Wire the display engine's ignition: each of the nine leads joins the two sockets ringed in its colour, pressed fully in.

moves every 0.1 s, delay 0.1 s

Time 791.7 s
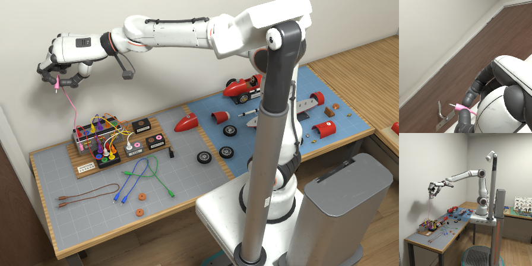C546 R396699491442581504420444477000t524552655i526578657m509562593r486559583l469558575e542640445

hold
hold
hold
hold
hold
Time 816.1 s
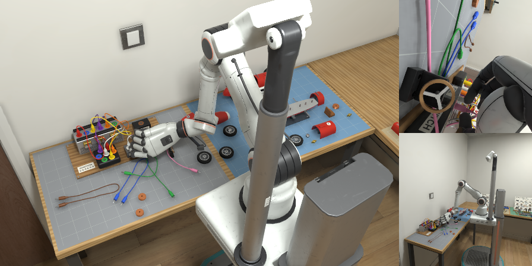C546 R437803531424537553443500418009t522545654i525589656m509563596r486558585l469557577e516675502

Rm499500508l500500504
Rm500500503r500500503l500500502
R501498499m500500503r500500503l501500502
R502491498r500500503l501500502
R506482495l501500502
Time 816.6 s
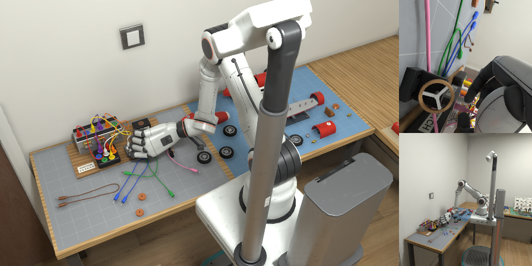C546 R437802530424537553443500418010t524545654i525589657m509562604r486558592l469556583e516674502

R518478488497499500500r500499502
R529479482492497499500m500500501l500499501
R531483483485494497500
R528489488479492495500
R526495491477491491500
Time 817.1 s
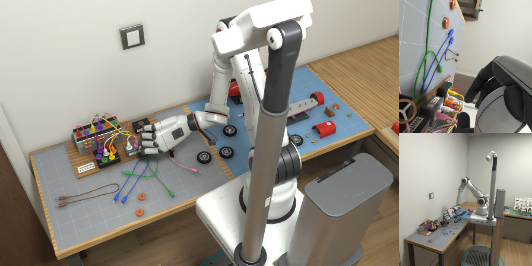C546 R450793522422550538449486415009t524545654i525589657m509562605r486557594l469556584e527664497

R528499491477489487500
R527502490480489484500
R526504490483489481500
R524505491486488478500
R522506491488488477500
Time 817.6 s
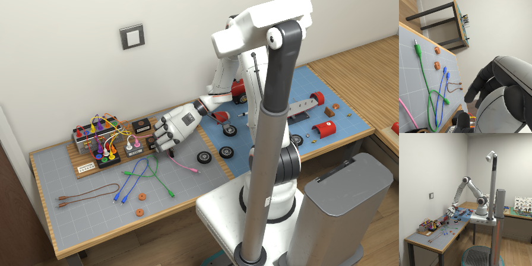C546 R465796515439579501459470414009t524545654i525589657m509562605r486557594l469555584e531663497

R521507491491488475500
R518508491493488475500
R516508491495489474500
R514509492497489473500
R512510492500489474500
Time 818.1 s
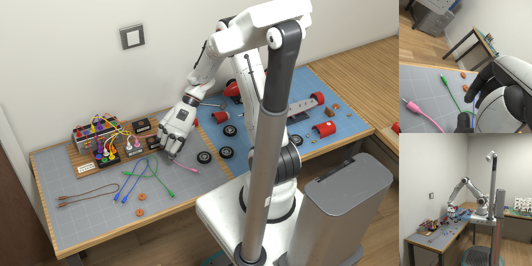C546 R477801509483597482465477409009t524545654i525589657m509562605r486557594l469555584e522665496

R510511492502488474500
R507512492504488474500
R505512493505489476500
R502510495506491480500
R500507497505494486500
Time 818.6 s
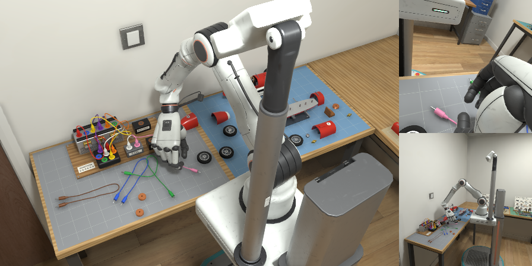C546 R483808507530595490478497403009t524545654i525589657m509562605r486557594l469555584e508671494

R500503498503497493500
hold
hold
hold
R507501495
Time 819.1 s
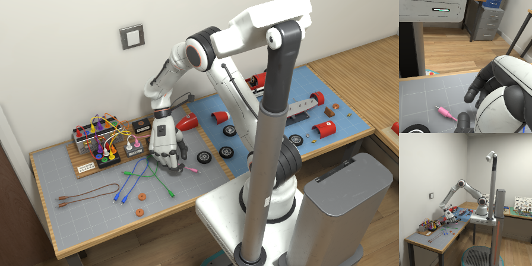C546 R484809506536593493480500402009t524545654i525589657m509562605r486557594l469555584e505673493

R514502491500502500500
R520503487500507500500
R523504486500511500500
R523508486500513500500
R520510488500512501500
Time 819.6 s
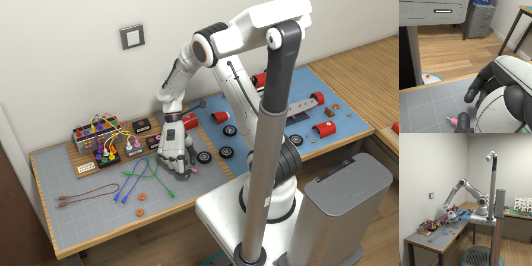C546 R493812500535593488466501406009t524545654i525589657m509562605r486557594l469555584e511669493

R515512491500508501500
R509513495500503500500
R505511497
R501506499
R497502501
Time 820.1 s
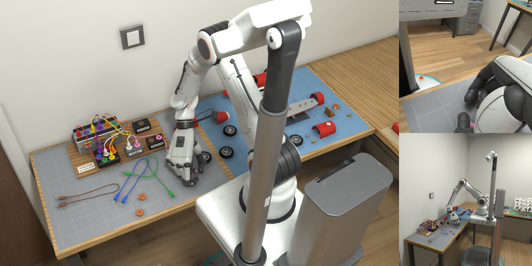C546 R498818497534593485459500409009t524545654i525589657m509562605r486557594l469555584e513671496

R493500503
R491499504
R491500504
R491500504
R492499503t500500501
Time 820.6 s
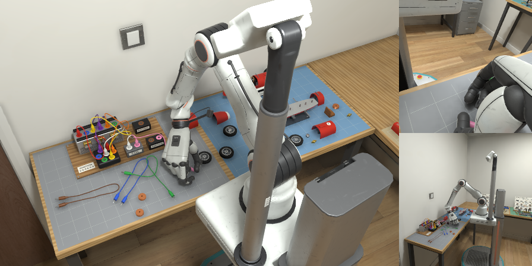C546 R493818499534593485460501409009t524545654i525589657m509562605r486557594l469555584e510672497

R496496502
R499492501
R497491507
R492494514
R490500517
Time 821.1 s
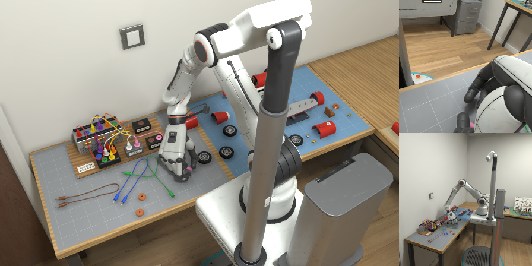C546 R489815503534593486460500409009t524545655i525589657m509562605r486557594l469555584e510672497

R492505515
R496504509
hold
R501499500
hold
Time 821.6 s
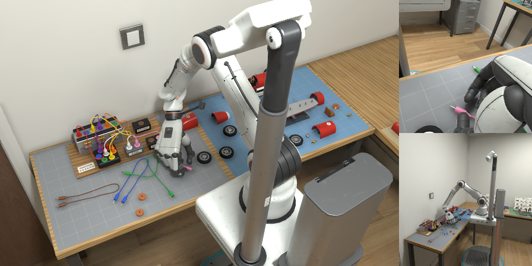C546 R487816507534593485460500409009t524545655i525589657m509562605r486557594l469555584e509676499

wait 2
R501503500500502500500
R501506500500504500500
R501507500500504500500
R500506500500504501500
hold
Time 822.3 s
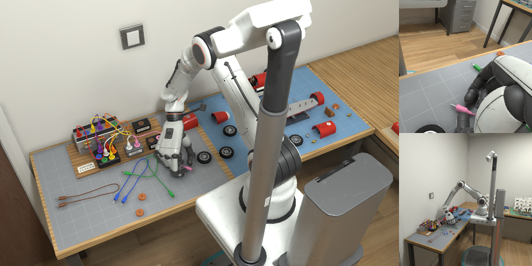C546 R487819508533593483455500411009t524545655i525589657m509562605r486557594l469555584e509678501

hold
hold
Rt499504500i500495500
hold
Ri500495500
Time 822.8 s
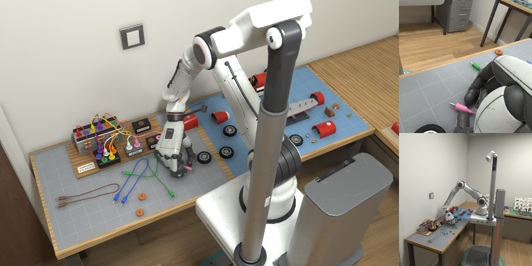C546 R487819508533593483454500411005t525547655i525586657m509562605r486557594l469555584e510678501

Rt500503500i501495500
Ri501495500
Rt500503500i501495500
Rt499503500i500495500
Rt499504500i500495500
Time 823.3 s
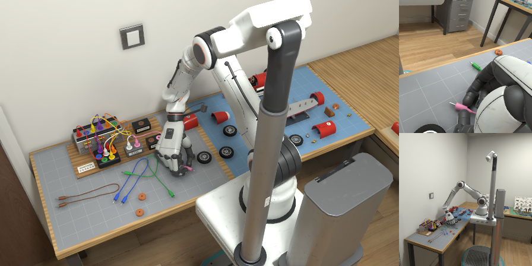C546 R487819508533593483454500411000t525550655i526580657m509562605r486557594l469555584e510678501

Rt500500499i500499499l501500500
Rt501503498i501496497m500500498r500501497l501500498
Rt501506496i502493495m500500495r500500496l501501496
Rr500500496
Rt500504499i500496499m500500495r500500496l501501496
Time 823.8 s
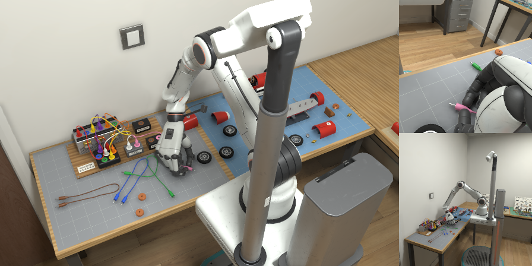C546 R487820508533593483454500411000t525552653i527578656m509562601r486557591l470556581e509678501

Rt500503500i500498500m500500496r500500496l501501497
Rm500500496r500500496l501501497
Rm500500496r500501496l500501497
Ri500497498m500500496r500501496l500501497
R501495499m500500496r499501496l500501497
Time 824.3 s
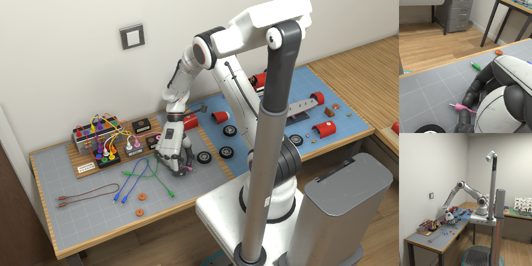C546 R487819508533593483454500411000t525552654i527578657m509562595r487558585l470558576e509678501

R501486499t500504499i500495498m500501496r499501497l500501497
R501478501500504505500
R503476503498510514500m500501497r500502498
R504476505497514521500t501506498m500501498
R502478506498516523500t501507497i501494497r500502498l500500499
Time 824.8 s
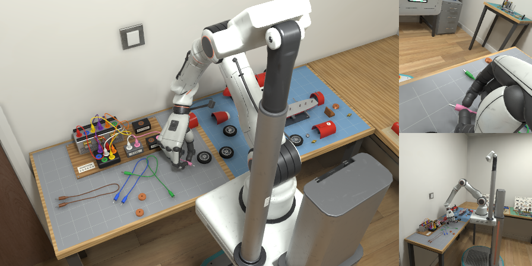C546 R486808509508597478442486419000t524552655i526578657m509564589r486560581l469559573e520668499

R500479508500517523500t501508496r499502498
R498480509502516523500t502508496i502492496
R495481510504516522500t502509496
R493483511507516521500i502491495
R491484513509517521500t501510495i501491495
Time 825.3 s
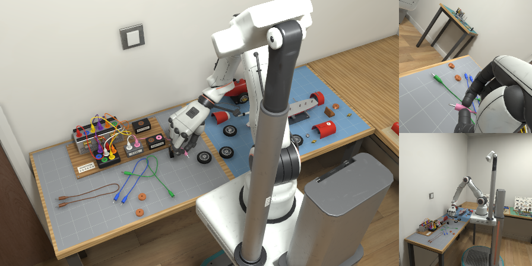C546 R481798514466593488432467435000t525552654i527577657m509564589r485561579l469559572e536661496

R489485514511516520500
R486485515514516519500
R484486516517516517500
R482488518520514514500
R479489519523514511500
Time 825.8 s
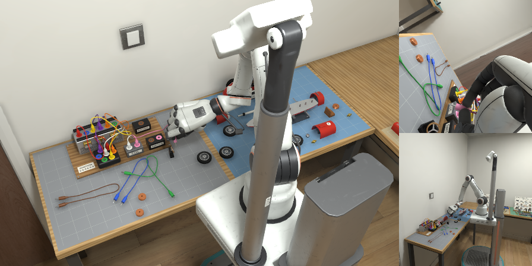C546 R472790525439575526427460445000t524552654i526577656m509564589r485561579l469559572e540657492

R478491519524513508500
R479493519525511505500
R479495519527510502500
R480497517527509499500
R484500512524508496500
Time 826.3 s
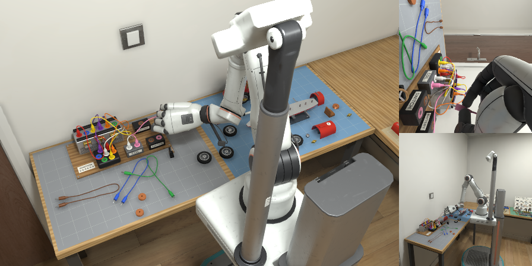C546 R460785538444548568418480446000t524552654i526577656m509564589r485561579l469559572e532657489

R490502507519506495500
R495502502512504497500
hold
Rt502509496i502492496
R501499499500500500500t502506498i501495498
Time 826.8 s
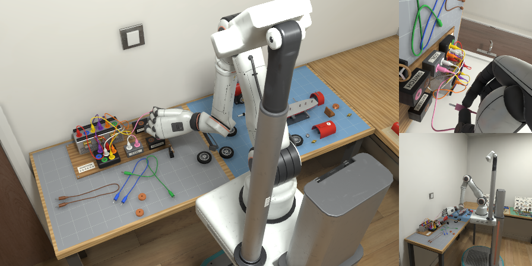C546 R457785541451536579414494450000t524552654i526577657m509564589r485561579l469559572e526658489

Rt501505498i500496498
Ri500496498
hold
hold
hold
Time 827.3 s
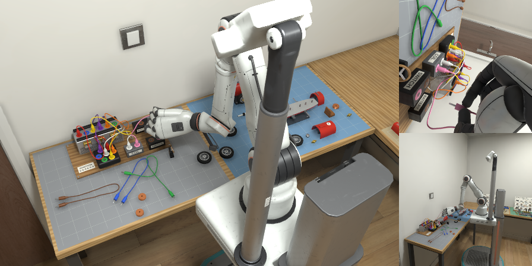C546 R457785541451537579414494450000t525552655i526578657m509564589r485561579l469559572e526658489

hold
hold
hold
hold
hold
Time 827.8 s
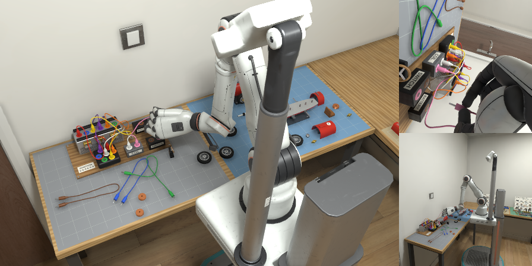C546 R457785541451537579414494450000t525552655i526578657m509564589r485561579l469559572e526658489

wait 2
R500506500501500499500
R500514500
R500524500502500499500
R501529499502500499500
R501526498501500499500
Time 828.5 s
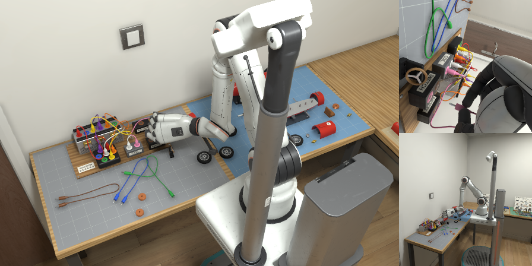C546 R457794541452536580414497450000t525552655i526578657m509564589r485561579l469559572e521666496

R501517499
R501510499
R501506500
R500505500
R500504499
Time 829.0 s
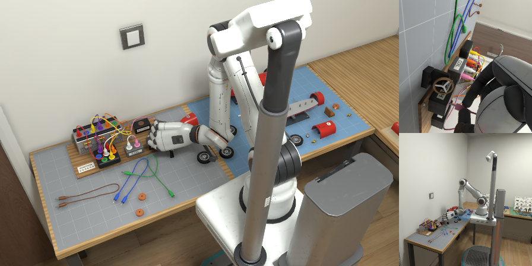C546 R457801541452535580414497449000t525552655i526578657m509564589r485561579l469559572e519671501

R501502499
Ri501495498
Rt502506497i501494497
Rt502507497i501493497
Rt502510496i502490495m500500501r500500501l501500501
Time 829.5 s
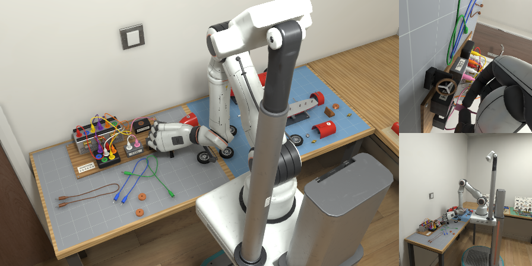C546 R457801541452535580414498449000t524552654i526578657m509564589r485561579l469559572e519672501

R501501499t503517491i503484490m500500502
R501502499t504524486i505477485
Rt504524486i503476484m501500500
R503502500t506524486i499475482m500500499r500500499
Rt507523488i503477485m500500498l500500499
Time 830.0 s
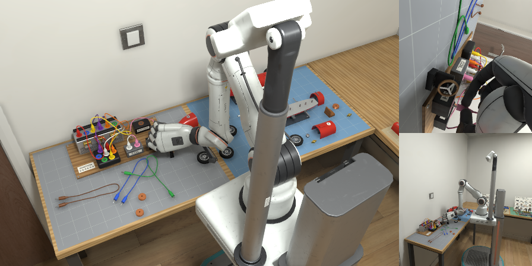C546 R457802541452536580414497449000t522553654i526578657m510564590r486561580l469559573e519673502

R501501499t507519490i503481488m500501497r500501497l500501498
R501501499t507517491i503484490m500501498r500501498
Rt507519490i503481488
Rt506521488i502478486m500500501l501500501
Rt506523486i501476483
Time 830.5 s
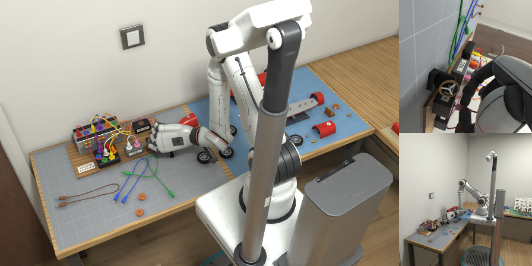C546 R457803541452536580414497449000t524553655i528578658m509565588r486561578l469560571e518673502

Rt506523487i503477485
Rt506520490i504482489
Rt506522488i504480487
Rt506524486i505478485
Rt506525485i505477484
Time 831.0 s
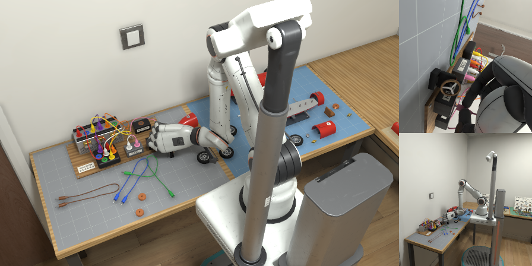C546 R457803541452535580414498449000t524553655i527577657m509565589r486562579l469560572e519673502

Rt506523487i504478486
R501500498500500501500t506525485i505477484
R501502498499500502500
R501504498498500502500
R501506498499500502500
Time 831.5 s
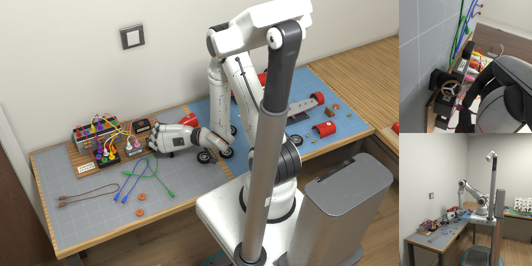C546 R457803541451535580414495449000t523553655i526577657m509565589r486562579l469560572e519674503

R501507498499500502500
R501508498498500502500
R501509498
R501509499499501501500
R502508498t506525486
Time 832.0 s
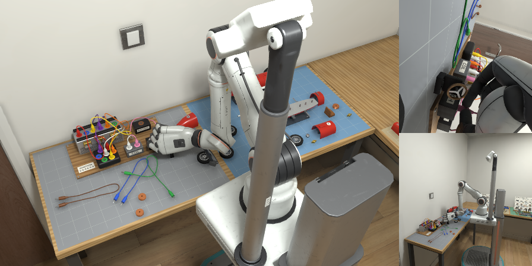C546 R457805541450535579414492449000t522553655i526577657m509565589r486562579l469560572e518678506

hold
R501509498499500500500
hold
hold
R501503499t507522488i505478485
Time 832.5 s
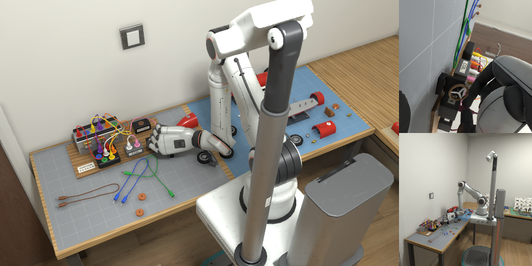C546 R457805541450535579414492449000t520553655i526578658m509565589r486562579l469560572e518678506

R501500499t503510495i502489494
R501500499t500499500i500500501
R501499499t500499500i500501500
Rt500498500i500502500
Rt500498500i500503500
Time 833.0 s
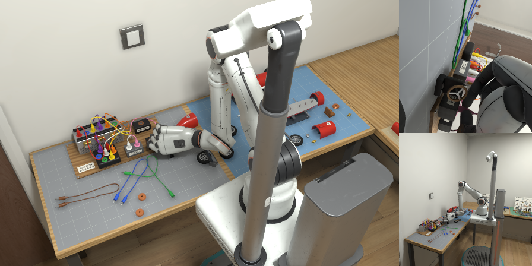C546 R457805540450535579414492450000t520551655i526579658m509565589r486562579l469560572e518677506

Rt500496500i499504500
Rt502491500i499510499m500498507r500497506l501498505
Rt503494500m500499508r500498505l501496507
Rt503497500m499499508r500497509l501497509
Ri500501500m499500508r500499504l500499505
Rm500499507l500501504
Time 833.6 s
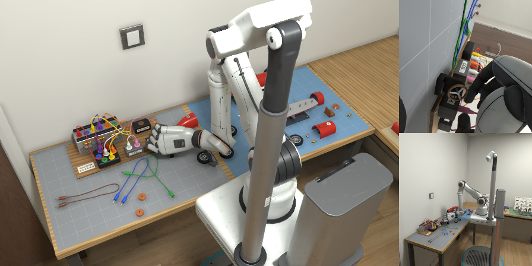C546 R457805541450535579414492450011t523544655i525589657m509563597r486558587l469556580e518677506

R501497499t501501500m500498506r500500503l500500502
R502490497m500500503l501500502
R504483494499500500500m500500502r500500503
R510479483497501501500r500500503l501499501
R515479472493502502500m500500501r500500503l500499501
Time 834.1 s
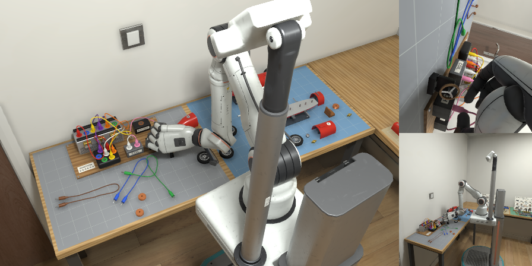C546 R458800539450536579414491450009t524545655i525589657m509562604r486558591l470557583e521671501

R508483472485502502500l500499501
R498488477477502503500r500499502
R490492478473502503500r500499501l501500501
R486495477473502502500
R483498475473502500500
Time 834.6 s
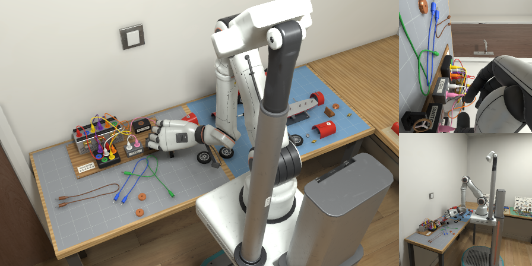C546 R459795524451561563413471461009t524545655i525589657m509562605r486557594l470555585e524658489

R482499474473502499500
R480500473473502498500
R479502473474502497500
R477504473474503496500
R477505473474504494500
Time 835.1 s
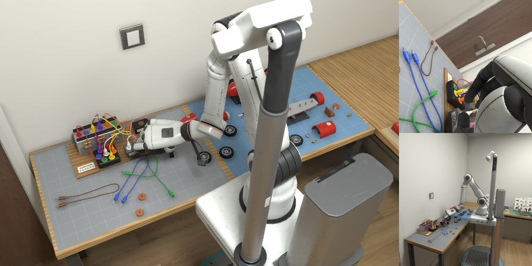C546 R446798505458588522409460486009t524545655i525589657m509562605r486557594l470555585e520654479

R476506473475506493500
R475507473475507492500
R476509473477508490500
R477510476478510489500
R480512478480512489500
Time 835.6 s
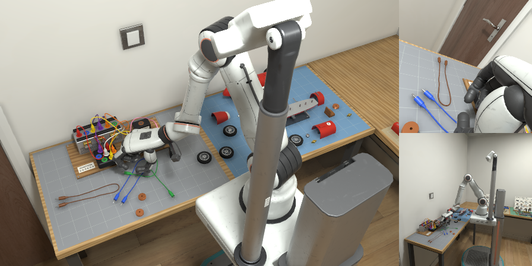C546 R435803490474596487404476512009t524545655i525589657m509562605r486557594l470555585e511655473

R483512482482513489500
R489510489487512491500
R495507495491510493500
R500503499496506497500
R501500500
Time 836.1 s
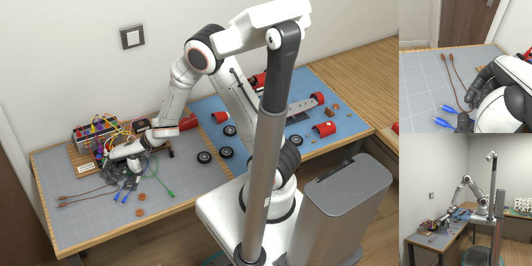C546 R428809482486593466406499535009t524545655i525589657m509562605r486557594l470555585e505658471

hold
hold
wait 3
R502499500
hold
hold
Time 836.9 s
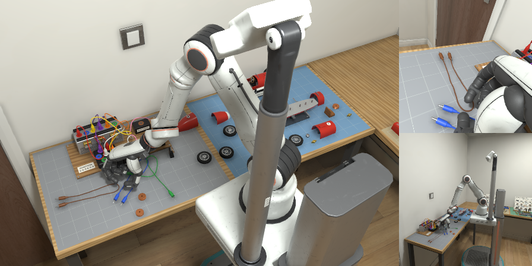C546 R428809482486593466407499536009t524545655i525589657m509562605r486557594l470555585e506658471

hold
R498500492500499500500
R494502482500497500500
R489507472500492500500
R487511468500488500500
R490513474500491500500
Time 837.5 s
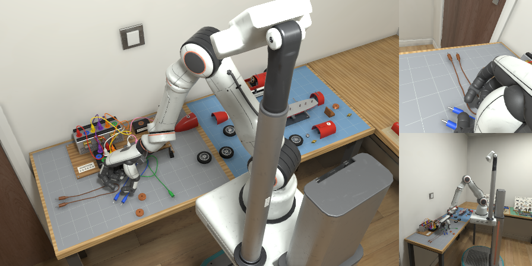C546 R425811473489593465404499528009t524545655i525589657m509562605r486557594l470555585e500660469

R494514484499495501500
R498511493
R501508499
R503503504
R504500508
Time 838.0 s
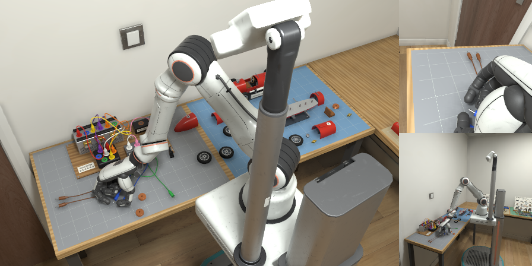C546 R422817467491593464402499521009t524545655i525589657m509562605r486557594l470556585e495665470

R505499510
R506499510
R506500510
R505500510t500499500
R505500511
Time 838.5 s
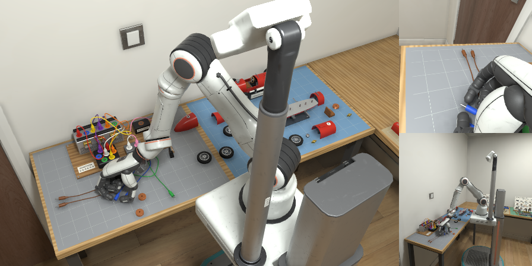C546 R425817473491593464402499521009t525545655i525589657m509562605r486557594l470555585e497665473

R505499510t499499500
R506499510
R506499510
R506500510
R505499509
